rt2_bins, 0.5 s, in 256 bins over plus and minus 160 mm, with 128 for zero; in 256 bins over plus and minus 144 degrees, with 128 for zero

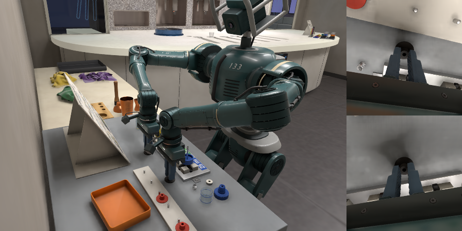R 412 -62 24, 0 0 -100, 2 -100 0, 14. L 412 128 24, 0 0 -100, 1 -100 0, 14. Base. Camera 741 735 548, -44 -80 -41, -88 47 3

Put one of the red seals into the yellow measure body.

0 127 127 133 128 128 128 195 128 128 130 128 128 128 195 128 128 128
